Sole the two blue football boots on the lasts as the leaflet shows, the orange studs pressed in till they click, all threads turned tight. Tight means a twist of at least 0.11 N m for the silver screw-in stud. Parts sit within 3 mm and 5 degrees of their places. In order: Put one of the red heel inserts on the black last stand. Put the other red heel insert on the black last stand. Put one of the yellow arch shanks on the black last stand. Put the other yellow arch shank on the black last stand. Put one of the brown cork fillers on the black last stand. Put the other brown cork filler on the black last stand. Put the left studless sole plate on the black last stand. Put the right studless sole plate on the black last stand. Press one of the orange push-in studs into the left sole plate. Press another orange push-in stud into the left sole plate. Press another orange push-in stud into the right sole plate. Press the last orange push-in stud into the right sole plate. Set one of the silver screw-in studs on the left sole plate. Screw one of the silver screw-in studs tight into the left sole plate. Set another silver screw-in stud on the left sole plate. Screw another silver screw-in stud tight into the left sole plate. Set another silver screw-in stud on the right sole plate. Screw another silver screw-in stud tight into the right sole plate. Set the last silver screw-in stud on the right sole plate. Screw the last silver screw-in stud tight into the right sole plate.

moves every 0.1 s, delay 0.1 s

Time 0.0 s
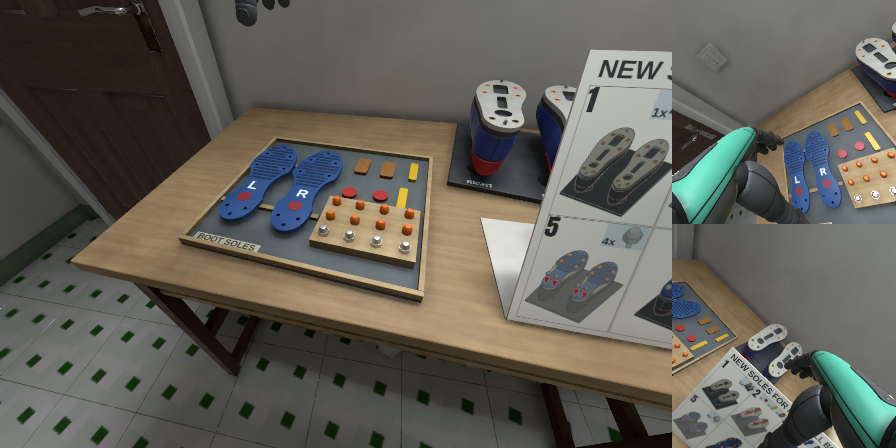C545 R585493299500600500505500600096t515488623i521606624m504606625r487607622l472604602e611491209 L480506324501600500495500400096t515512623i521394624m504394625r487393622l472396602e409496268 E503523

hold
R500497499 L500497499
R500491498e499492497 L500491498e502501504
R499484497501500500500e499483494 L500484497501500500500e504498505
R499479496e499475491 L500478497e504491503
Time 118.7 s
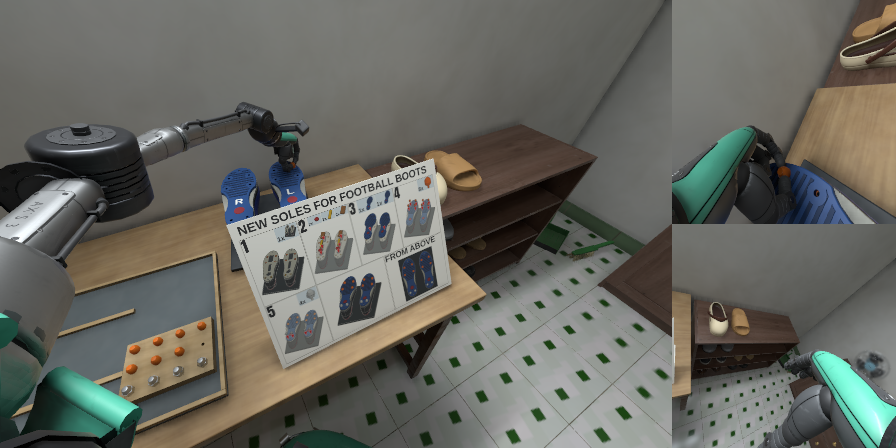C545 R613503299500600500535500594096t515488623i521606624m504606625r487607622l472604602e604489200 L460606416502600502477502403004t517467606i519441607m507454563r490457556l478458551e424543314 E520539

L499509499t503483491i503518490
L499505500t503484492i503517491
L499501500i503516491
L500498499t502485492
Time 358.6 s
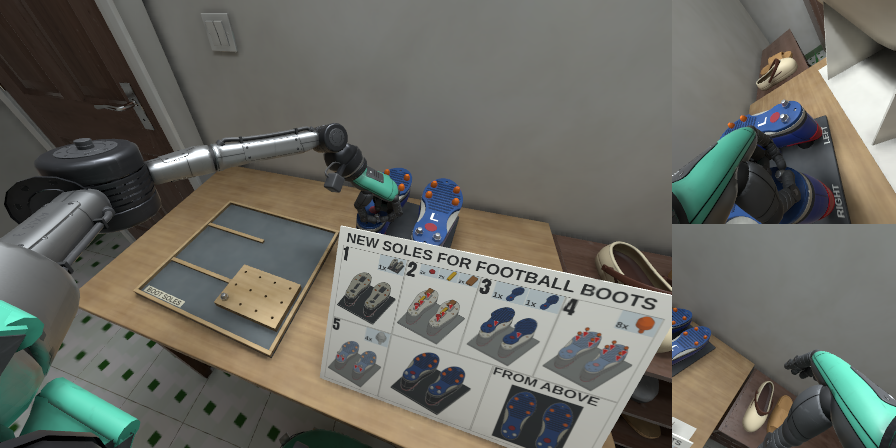C545 R613503299500600500535500594096t515488623i521606624m504606625r487607622l472604602e604488199 L517606355501600501400501507000t524464606i518442609m507455563r490458556l478458551e424547313 E520539

Lt499504501i499497500
Lt497512501i499490499m500501505r500501504l500501501
Lt495510500i499489499m500502507l501502505
L500500500500501500500t494508500i499490498m500502507r500501507l500501504
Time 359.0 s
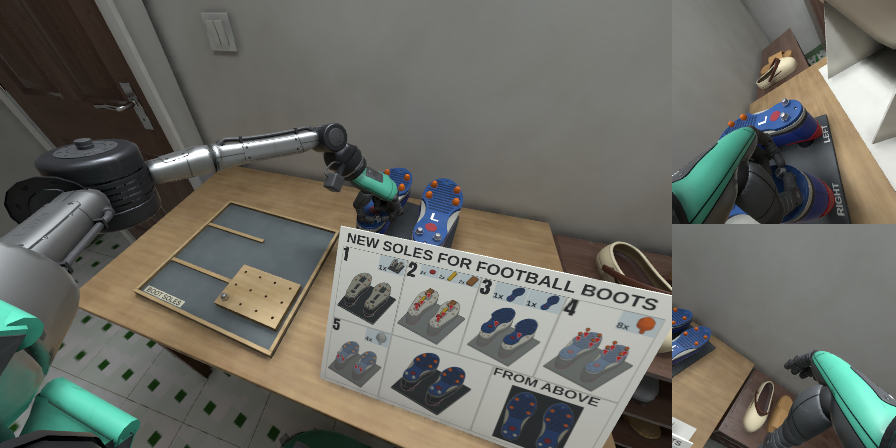C545 R613503299500600500535500594096t515488623i521606624m504606625r487607622l472604602e604488199 L517606355501600500400501507007t524469606i518438608m507455564r490458556l478459551e424547313 E520539

Lt496501500i500498499m500500506r500501505l500501503
L500500500500490500500t497499500i500502500m500500504r500500504l501502503e494493499
L499500500500473501500t499498500m500499503r500500502l501502503
L499499500500463501500r500500502
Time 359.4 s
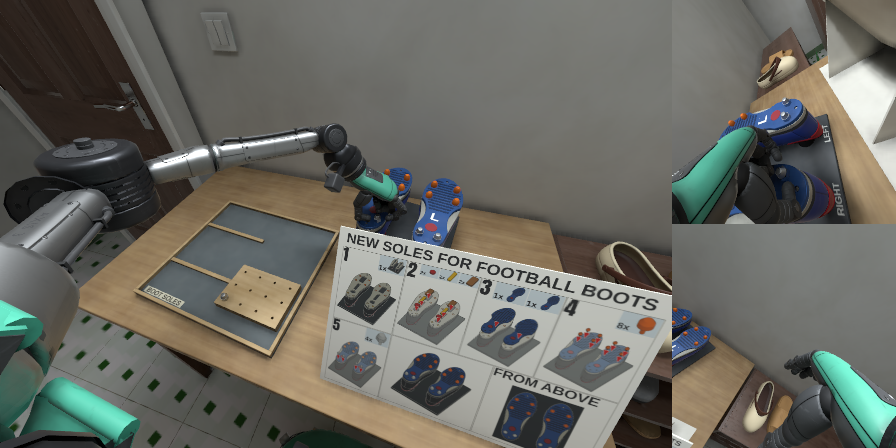C545 R613503299500600500535500594096t515488623i521606624m504606625r487607622l472604602e604488199 L517606355501600500400501502017t518475606i517430607m507457572r490460563l478461556e423546312 E520539

L499499499500461499500i500501500
L500500499500462499500l500499501e492502497
L500500499499461500500r500500501e498518497
L500500500500456500500l500499501e506522499
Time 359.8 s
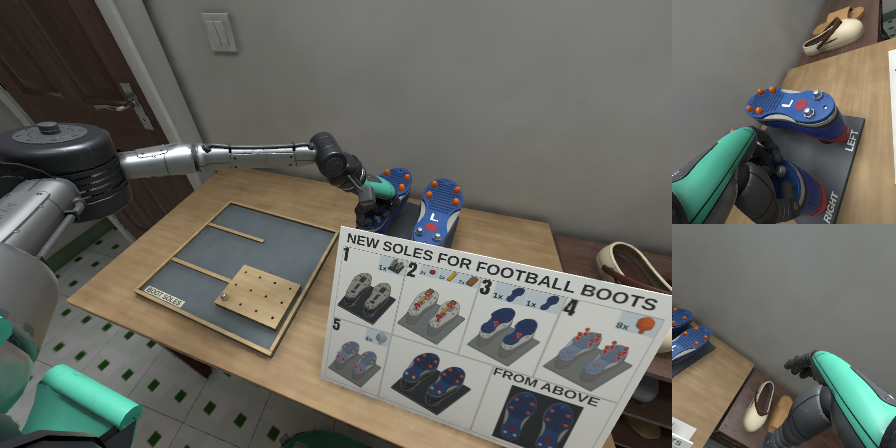C545 R613503299500600500535500594096t515488623i521606624m504606625r487607622l472604602e604488199 L516606355501600500414501450015t518474606i517432607m507456574r490460565l479462558e418542311 E520539

L500500501500451500500i500500501
L500499501501462500500l500500501
L500499500501479501500
L500500499500491501500
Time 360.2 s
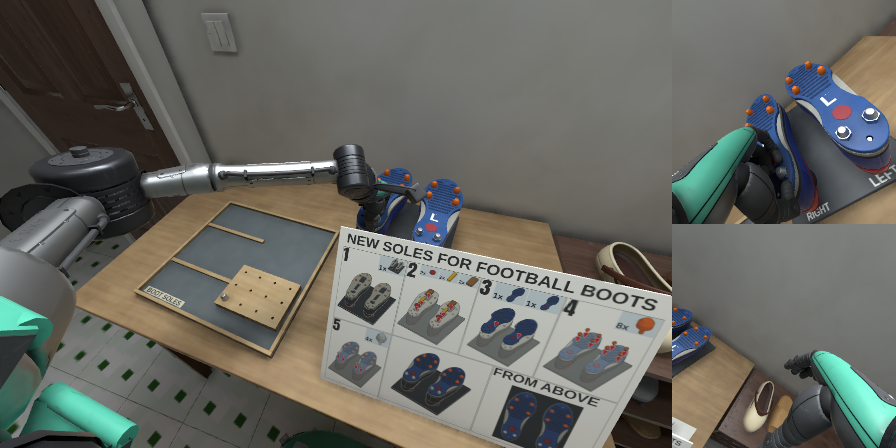C545 R613503299500600500535500594096t515488623i521606624m504606625r487607622l472604602e604488199 L516606355502600500459501409015t518474606i517432608m507456574r490460566l479461559e422549312 E520539

hold
hold
Lt500499500i500502500
L500500500t500495500i501505500
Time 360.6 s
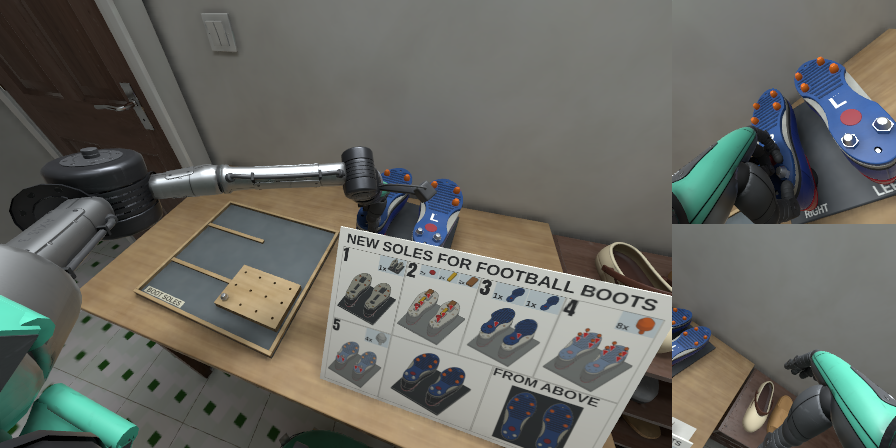C545 R613503299500600500535500594096t515488623i521606624m504606625r487607622l472604602e604488199 L516606355501600500466501406014t517474606i517432608m507456574r490460566l479461560e424550312 E520539

Li501505500
Li501505500
Li500505500
Lt500499500i500505500
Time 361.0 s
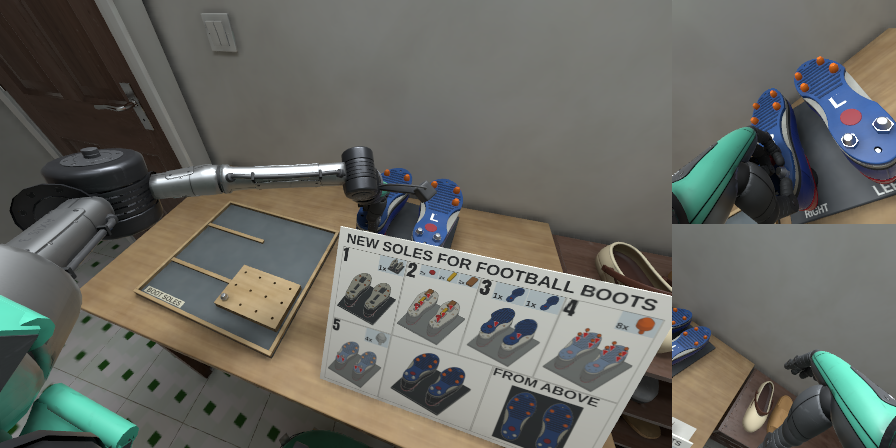C545 R613503299500600500535500594096t515488623i521606624m504606625r487607622l472604602e604488199 L516606355501600500466500406007t518469606i518437608m507456574r490460566l479461560e424550312 E520539

Lt500498500i500501500
Lt500499499i500503498
Lt501491495i502510494m500500498r500500498l500499498
Lt502484491i504517489m500500497r500500497l501500497
Lt502481490i504520487m500500497l501500497
Lt503481489i505521486m500500497r500500497l501499497
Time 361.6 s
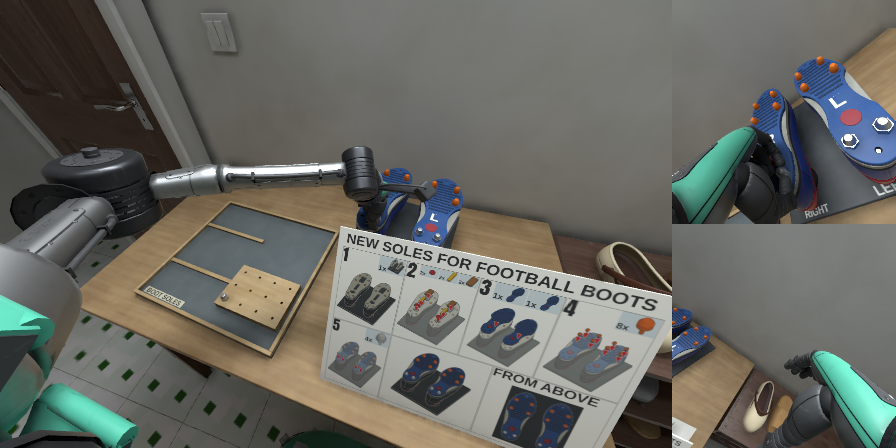C545 R613503299500600500535500594096t515488623i521606624m504606625r487607622l472604602e604488199 L516606355501600500466500406005t517467606i518439608m507456571r490460564l479461557e424550312 E520539

Lt503480489m500500497r500500497l501500498
Lm500500497l500500498
Lm500500497r499500497l500500498
L499500500500501500500
